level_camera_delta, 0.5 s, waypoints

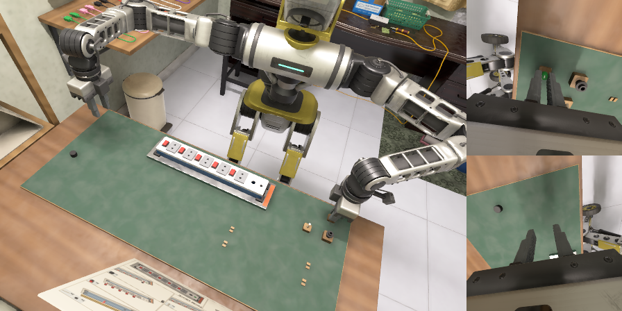R -335 596 620, 0 100 0, 41 0 91, 32. L 369 690 358, 0 100 0, -41 0 -91, 11. Base. Camera 728, 8 78 62, 99 -11 0

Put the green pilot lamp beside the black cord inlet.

R500500500 L434446522500500500489 B500500500
